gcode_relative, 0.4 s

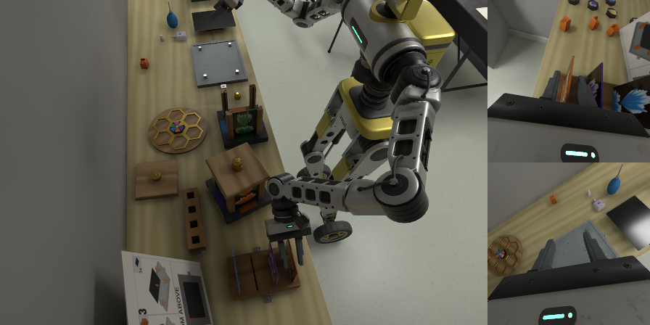R 469 -450 256, 67 -24 -71, -34 -94 0, 54. L 382 497 115, -2 77 -64, 100 3 0, 32. Base. Camera 543 707 972, -8 -53 -84, -99 16 -1

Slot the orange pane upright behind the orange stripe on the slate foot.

T2 G91 G1 X0.0 Y0.0 Z0.0 A0.0 B0.0 C0.0 S0.4
